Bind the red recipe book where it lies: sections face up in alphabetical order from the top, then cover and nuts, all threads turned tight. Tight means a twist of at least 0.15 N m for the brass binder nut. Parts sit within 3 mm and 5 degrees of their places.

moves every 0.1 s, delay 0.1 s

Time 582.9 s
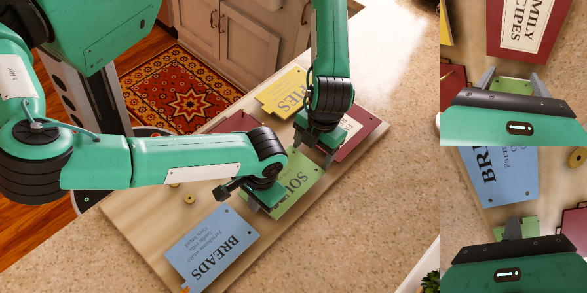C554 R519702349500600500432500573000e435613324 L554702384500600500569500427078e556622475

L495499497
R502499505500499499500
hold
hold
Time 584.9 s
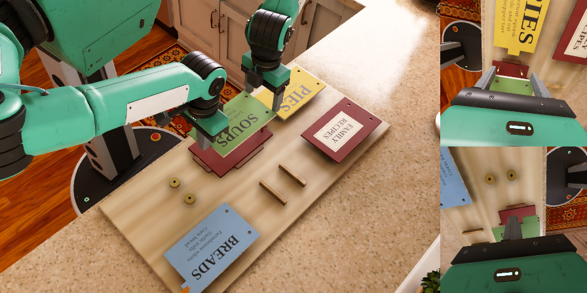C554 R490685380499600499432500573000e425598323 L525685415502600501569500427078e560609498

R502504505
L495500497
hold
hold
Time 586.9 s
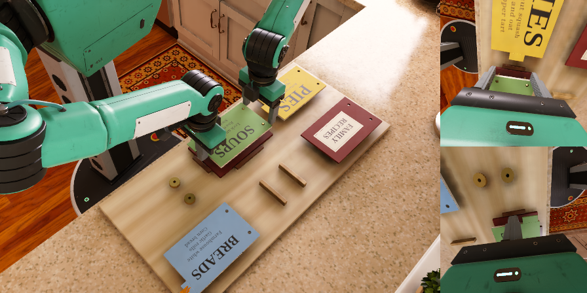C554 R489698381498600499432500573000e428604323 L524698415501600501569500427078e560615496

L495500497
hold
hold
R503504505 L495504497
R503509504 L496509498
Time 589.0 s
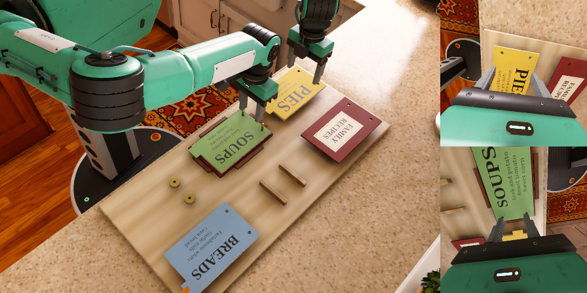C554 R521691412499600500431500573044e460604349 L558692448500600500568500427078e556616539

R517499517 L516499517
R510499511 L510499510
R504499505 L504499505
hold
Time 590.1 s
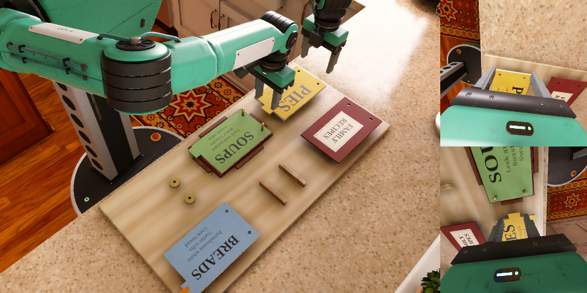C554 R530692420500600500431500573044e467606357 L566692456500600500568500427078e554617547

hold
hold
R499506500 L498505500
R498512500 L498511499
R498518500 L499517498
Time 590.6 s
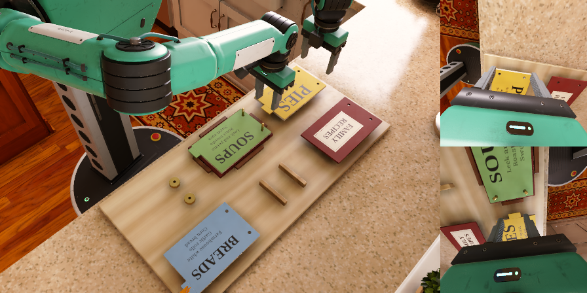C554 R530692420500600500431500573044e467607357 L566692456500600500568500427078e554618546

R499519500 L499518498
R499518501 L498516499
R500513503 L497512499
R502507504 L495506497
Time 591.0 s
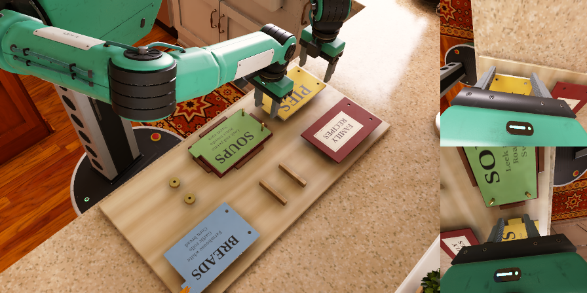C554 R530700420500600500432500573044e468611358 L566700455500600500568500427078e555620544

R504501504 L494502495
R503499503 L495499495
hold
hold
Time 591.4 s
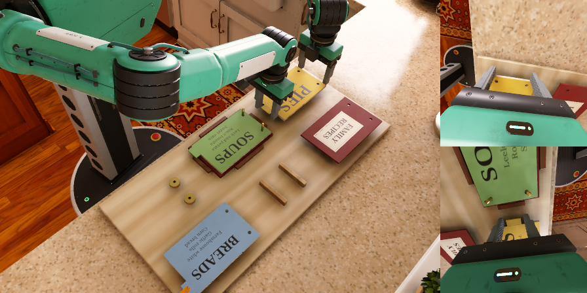C554 R530702421499600499431500573044e470613359 L566702455501600501569500427078e555621543

R502493503 L494492496
R502484503 L494484496
R501471503 L493472495
R498461501 L490463493e499486499
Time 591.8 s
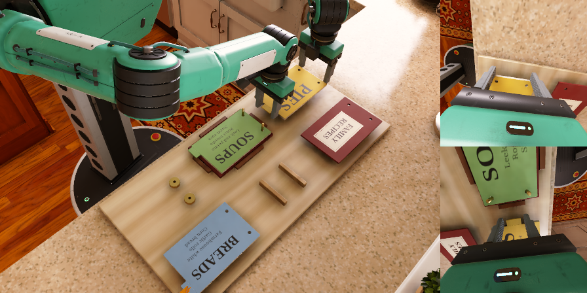C554 R531700421499600499431500573044e469611359 L566700455501600501569500427078e555620543

R489460493 L481460485
R479465483 L471465475
R470478473 L462477465
R464489467e467488465 L456489459e509489461
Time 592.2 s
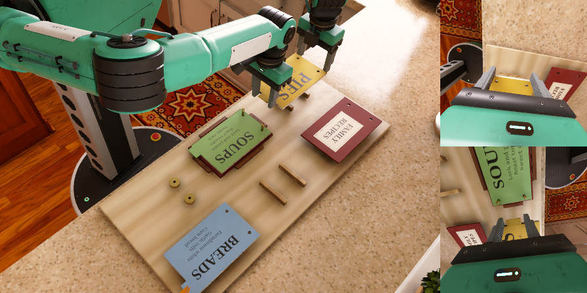C554 R526686417499600498431501573044e463602354 L561686450501600501569500427078e555614541

R461496465502501499500 L453497457e510492455
R461497465 L453498458e508492452
R460497466 L453498458e506493450
R461498466 L454498459e504495449
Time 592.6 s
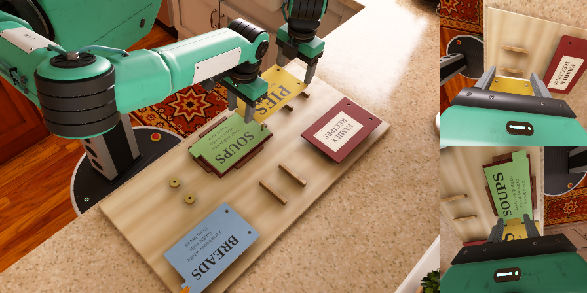C554 R510684401499600499431500573044e448598339 L545684435501600502569500427078e559610524

R464497469 L457498462e502497452
R469498473 L461498466e500497457
R475501479 L468501472e498499462
R482503485 L475503478
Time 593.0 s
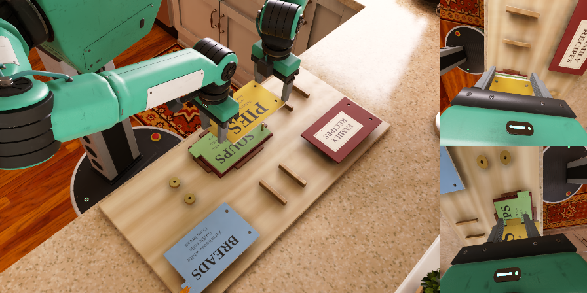C554 R494684387499600499431500573044e431597327 L530684421501600502569500427078e560608505

R491505493 L484506487
R499507500 L491507493
L495505497
hold
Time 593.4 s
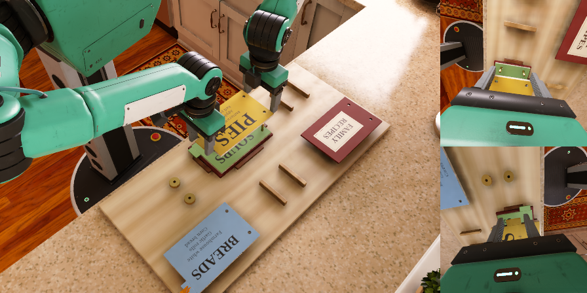C554 R489687381499600499431500573044e425599323 L524686415501600502568501427078e559608497

hold
R502498504
hold
hold
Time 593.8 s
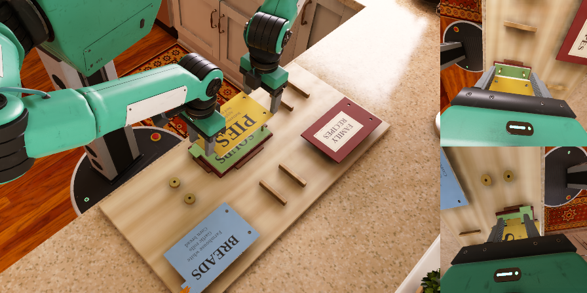C554 R489687381499600499431500573044e425599323 L524687415501600502568500427078e559609497

hold
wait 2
R503502504 L495503497
R503507504 L495508497
R503512503 L496512497
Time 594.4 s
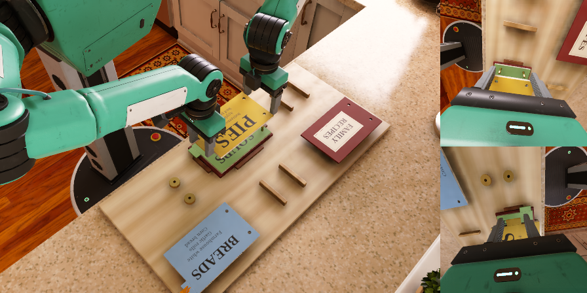C554 R489689381499600499431500573044e425599323 L524688415501600502568501427078e559609497

R504513503 L496513497
R503512504 L496512497
R503509504 L495510498
R503507504 L495507498
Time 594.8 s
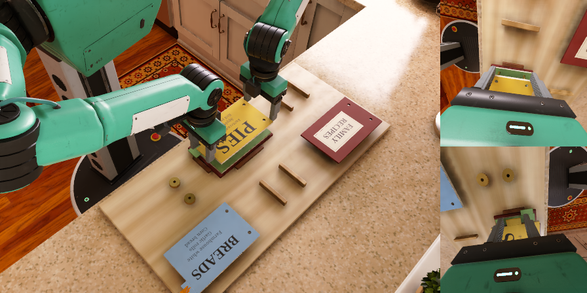C554 R489694381499600499431500573044e427602323 L524694415501600501568501427078e560612496

R503506504 L495506498
R503505504 L495505497
R503505503 L495505497
R503504503 L495505497
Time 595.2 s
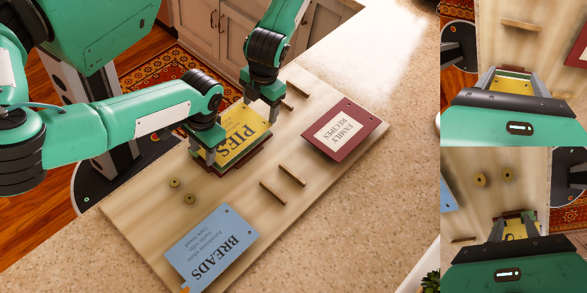C554 R489698381499600499431500573044e428604323 L524697415501600501568500427078e560614496

R503504504 L495504498
L495502498
hold
hold
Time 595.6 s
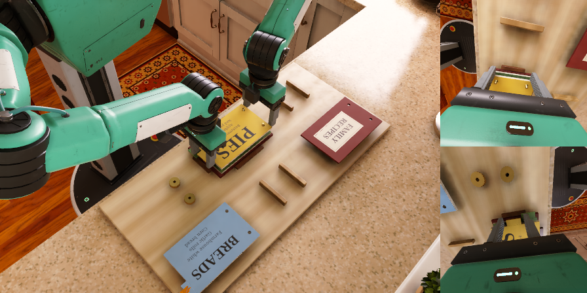C554 R489700381499600499431500573044e429606323 L524699415501600501569500427078e560615495

hold
R502503504 L495503497
R502507503 L496508498
R499505500e499502499 L499505501
R497497497 L502497503
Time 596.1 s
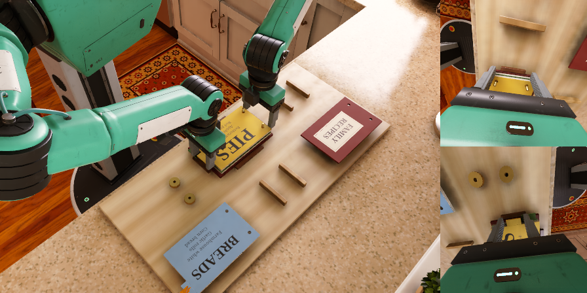C554 R489702381499600499431500573044e429607323 L524702415501600501568500427078e560617495

R495482497 L502483503
R496472496 L500473499e498486502
R495472485 L496473485
R492481472 L494481470
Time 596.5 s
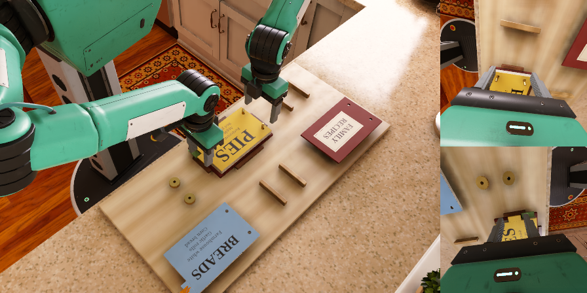C554 R488694379500600500432500573044e425603322 L525694415500600500569500427078e560614498

R490491460 L492491457
R489497453500500500460 L491497450
R488500451500500500460e465505489 L490500448
R487500452500500500468e466504491 L490499449
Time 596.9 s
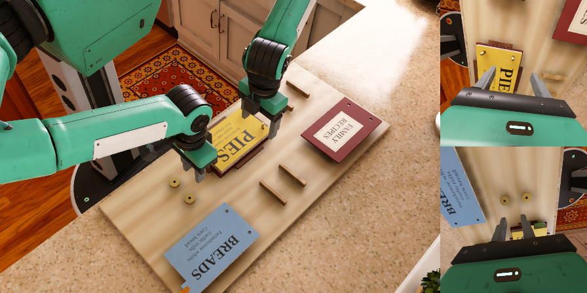C554 R485691365500600500432500573032e411603317 L523691400500600500568500427078e557612483

R487499453 L490499449
R488499452 L491499449
R489500452 L491500449
R489500452 L491500449
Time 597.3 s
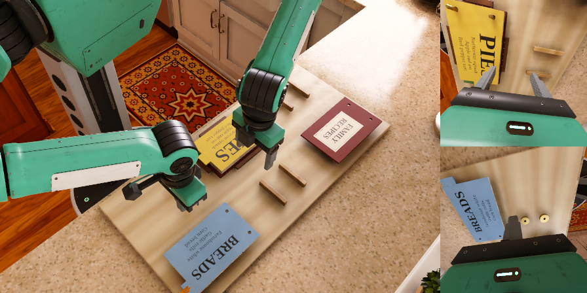C554 R479691342500600501432500573000e397605313 L518692375500600501569501427078e550615463

R489500454e479506497 L492500450
R489499456e483505498 L492499453
R491499463e489503499 L493499460
R493499470 L495499468
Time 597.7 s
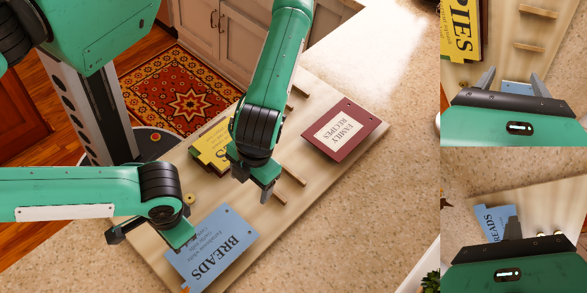C554 R476692324500600501432500573000e387608312 L515692356499600501568501427078e539618445

R495499480 L497499478
R497499488 L498499487
R498499495 L499499495
hold
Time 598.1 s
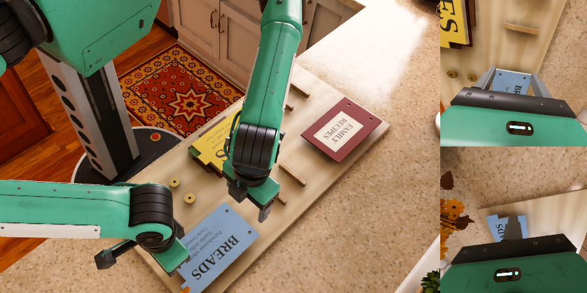C554 R473692314500600500432500573000e383609311 L513692345499600501569501427078e531620436

hold
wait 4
R501498503 L501499503
hold
hold
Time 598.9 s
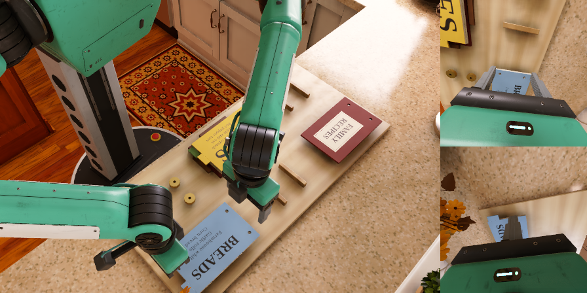C554 R473692314500600500432500573000e383609311 L513692345500600500568500427078e531620436

hold
hold
R501505499 L500505501
R502512497 L500512501
R503518496 L500518501
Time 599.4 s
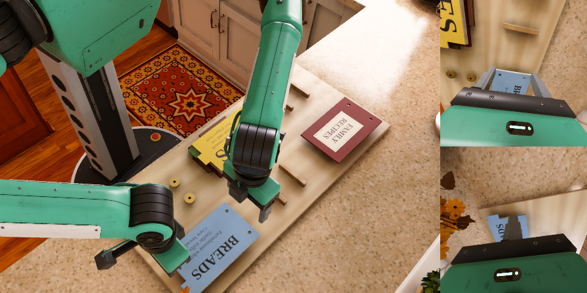C554 R473692314500600500432500573000e384609311 L514693345500600500569500427078e531621436

R503519497 L500519500
R502518500 L498517500
R502513502 L497513500
R503507505 L496507499
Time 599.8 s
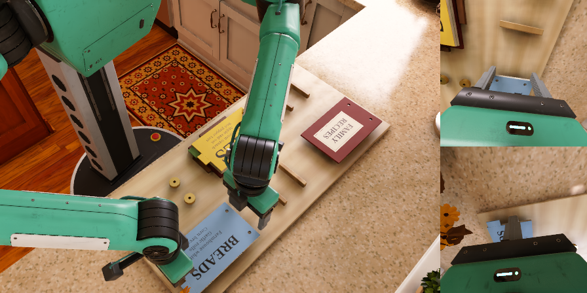C554 R475701312500600500432500573000e386613311 L513701345500600500568501427078e530625435

R505501506 L495502498
R504499505 L497499498
hold
hold
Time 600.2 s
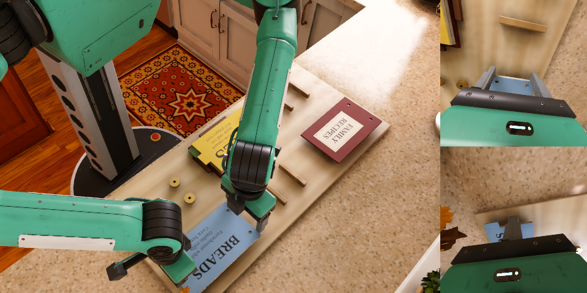C554 R475703313500600499432500573000e388614311 L513703344500600501568501427078e529627434

L495499499
R503498505 L495498499
R503493505 L495493499
R503486505501499499500 L495486499
R502473505e499489502 L495474499
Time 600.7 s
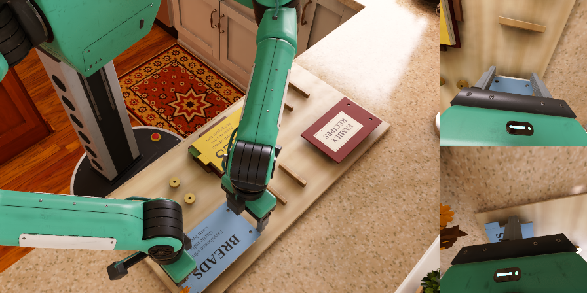C554 R476702312499600499432500573000e388613311 L513702344501600501568501427078e529626434

R502464508e499484503 L495465502
R504460517 L497460511
R506462528 L499463522
R509474541 L501474535
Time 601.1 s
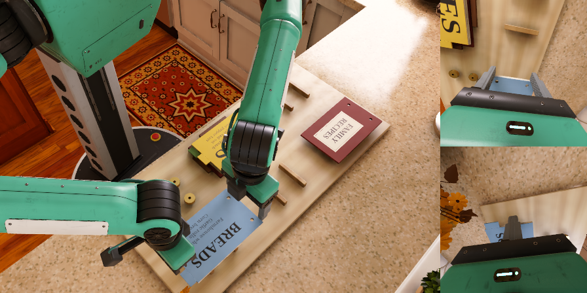C554 R476688315500600499432500573000e386608312 L513688347501600501568500427078e531619436

R511486551 L503487545
R512494556 L504495550e528487539
R512496558501500499500 L504497551e526490540
R511498558 L503498551
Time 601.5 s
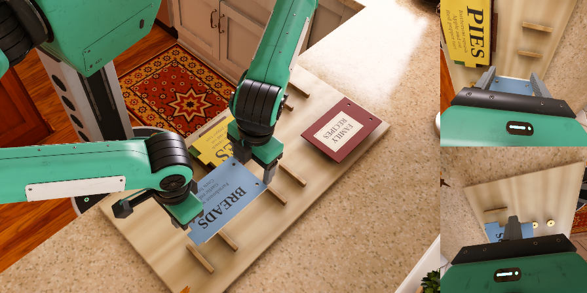C554 R479684334499600499432500573000e391604313 L517684366501600501568500427078e543612451

R510498558e532491507 L503498551
R511498558e533490508 L503498552
R512497558e536491510 L504498552
R511498558 L504498551
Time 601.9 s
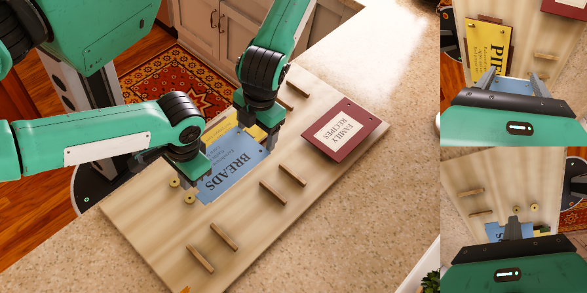C554 R482684356499600499432500573000e402600316 L520684388501600501568500427078e552609470

R511498556 L504498549
R510498551 L502499544
R509499545 L501499538
R508501536 L500501529
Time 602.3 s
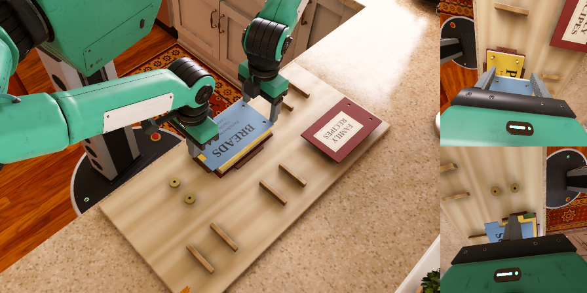C554 R485684376499600499432500573000e417597320 L523684408501600501568500427078e558608489

R507504527e522499510 L499504520
R505506517e514501506 L497507510
R503507509501500498500 L495507502
hold
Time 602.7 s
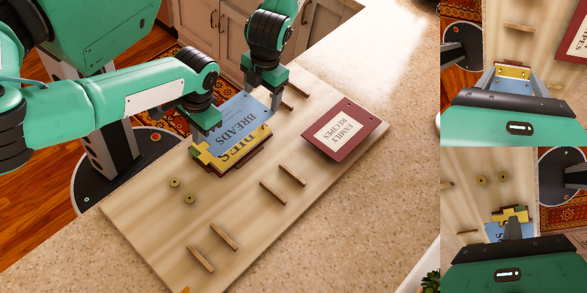C554 R487686385498600499432500573000e425596324 L525686416501600501568500427078e560609498

L494500497
hold
hold
hold
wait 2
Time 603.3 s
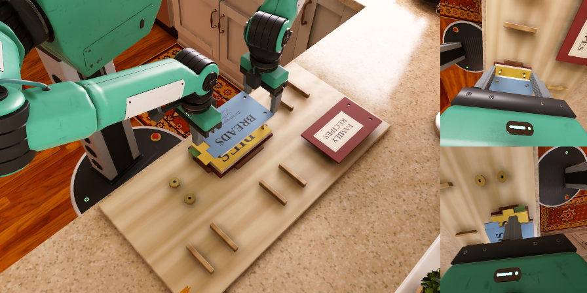C554 R487687384498600499432500573000e426597324 L524687416501600501568500427078e560610498

L495498497
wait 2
R503503503 L495502497
R503508502 L494507496
R503512502 L494511496
R503512502 L494513496
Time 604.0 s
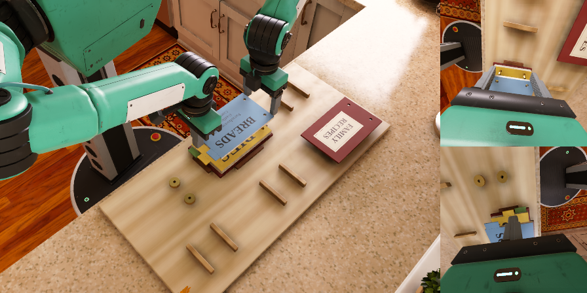C554 R487690384498600499432500573000e426598324 L524690416501600501568500427078e560611498

R503511503501499498500 L494512496
R503509503 L494510497e500505494
R503507504 L495507497e500502496
R503506504 L495506498
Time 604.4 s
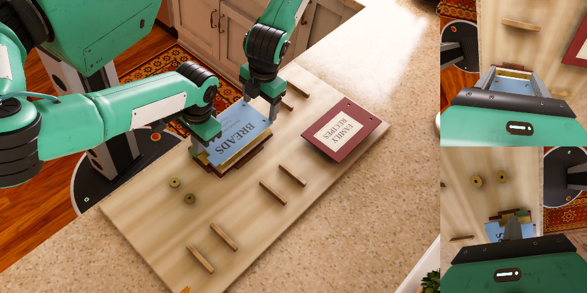C554 R487695384499600499431500573000e428601324 L524695415501600501568500427078e560613496

R503505504 L495506498
R503505503 L495507497
R503505503 L495506497
R503504503 L495504497
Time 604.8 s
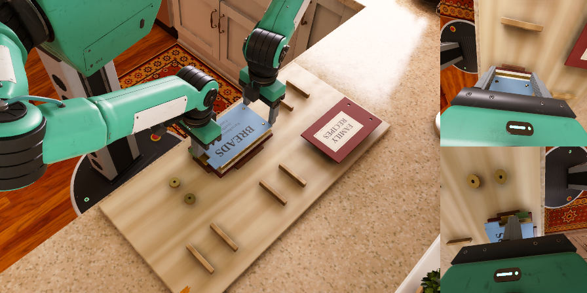C554 R486698384499600499431500573000e428603324 L524698415501600501568500427078e560615496

hold
hold
hold
R503496504 L495499497
R503494504 L495497498
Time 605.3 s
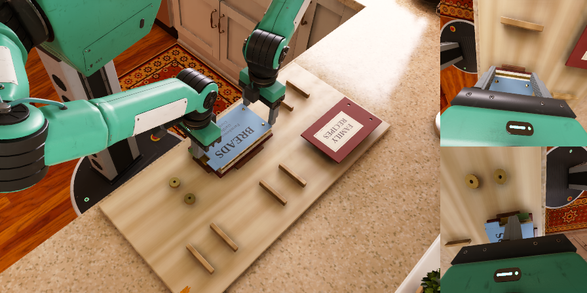C554 R486699384499600499431500573000e429604324 L524698415501600501568500427078e560615495

hold
R503497505 L495498499
R503500505 L495500499
R503501504 L495502498
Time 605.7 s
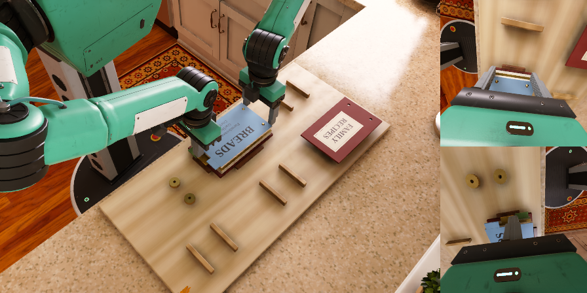C554 R486698384499600499431500573000e429603324 L524698416501600501568500427078e560615496

R503501503
hold
hold
hold
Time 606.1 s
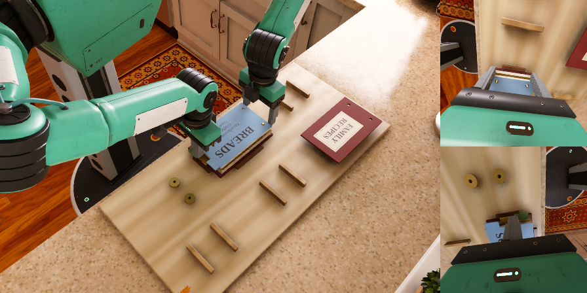C554 R486699384499600499431500573000e429604324 L524698416501600501568501427078e560615496

R503495503 L495499497
R503494503 L495497497
L495498497
R503498503 L495499497
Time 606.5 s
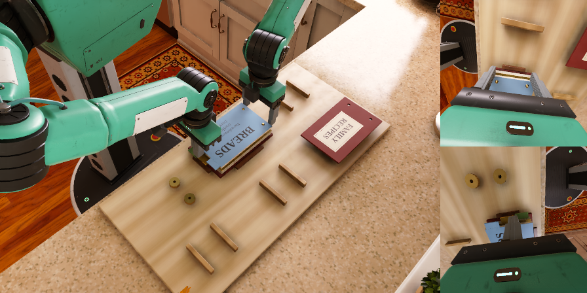C554 R486698384499600499431500573000e429603324 L524698416501600501568501427078e560615496

R503500503 L495500497
R503501504 L495501497
hold
hold
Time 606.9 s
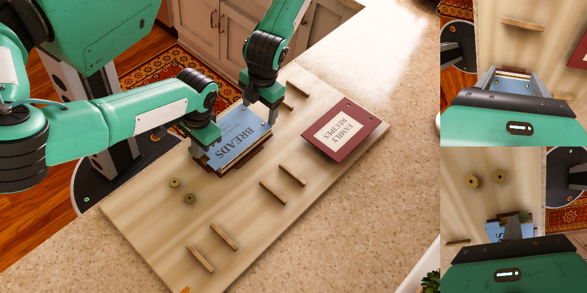C554 R486699384499600499431500573000e429604324 L524699415501600501568500427078e560615496

hold
R501499502 L496500499
R499500500 L498500501
R497492498 L500493502
R498483497e491491498 L504483504
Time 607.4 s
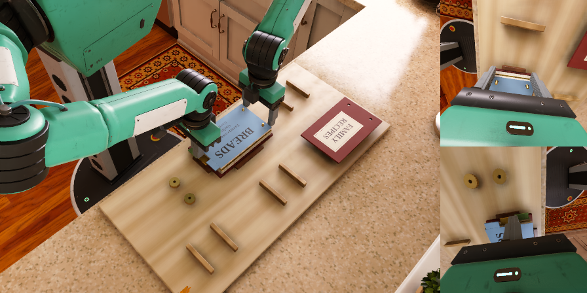C554 R486699384499600499431500573000e429604323 L524700416501600501568500427078e560616496

R508477499e499489503 L513478504
R521478502e509491507 L524479505
R538486503e522499512 L538487506
R549495503e532505516 L549495506
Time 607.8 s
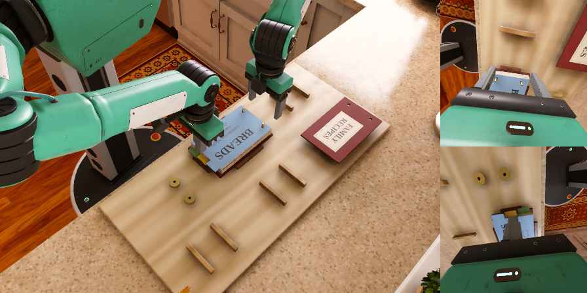C554 R490692383500600500431500573000e428600324 L529692417500600500568500427078e561613501

R554501503e537510519 L554500507
R555500504e537512521 L555500507
R554500504e536513523 L554499508
R554499503e535512525 L554499508
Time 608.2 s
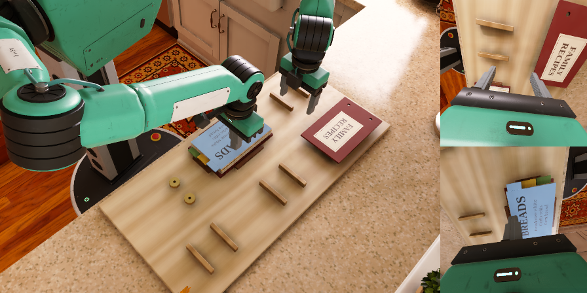C554 R512691384500600500431500573000e442603332 L551692419499600500568501427078e561614510

R554499503 L554499507
R555500503 L554500507
R553500503 L553500506
R551500503500501499500 L551499506
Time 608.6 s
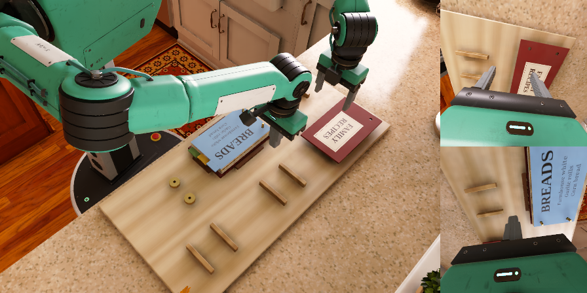C554 R535691386499600500431500573000e456608343 L574692422499600500568501427078e561616513

R544499502 L544498505
R535500501 L535498504
R525499501 L524499502
R515499501 L515498501
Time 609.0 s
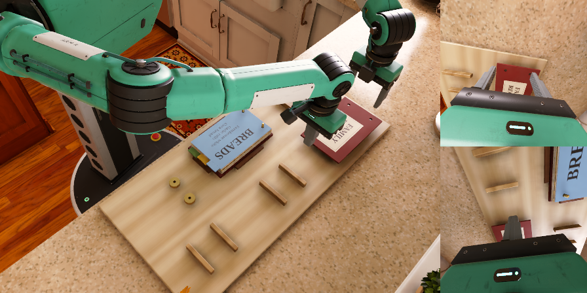C554 R554691387500600500432499573000e468615356 L593692425499600500568501427078e561618511

R507499500 L506498501
R501499499
hold
R498499500500500500500
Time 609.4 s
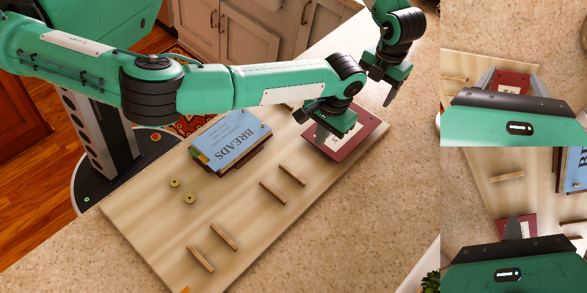C554 R559692387500600500432500573000e471616360 L598692425500600500568500427078e562619510

hold
hold
hold
hold
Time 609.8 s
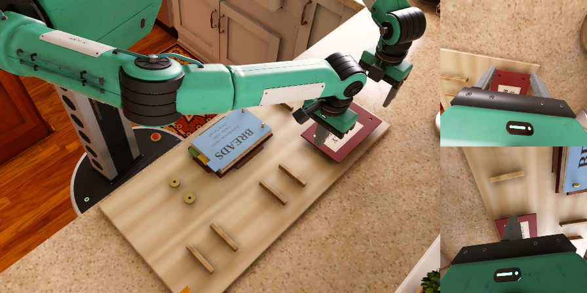C554 R559692387500600500432500573000e471617360 L598692425500600500569500427078e562619510

hold
R498498498 L498499499
R497499498 L497499498
R497499498
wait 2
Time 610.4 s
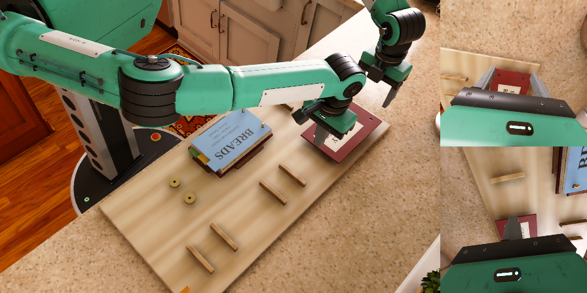C554 R558692387500600500432500573000e470616360 L597692425500600500569500427078e562619510

hold
R499505501 L498505500
R499513501 L498511499
R499520501 L498518499
R499521501 L498520499
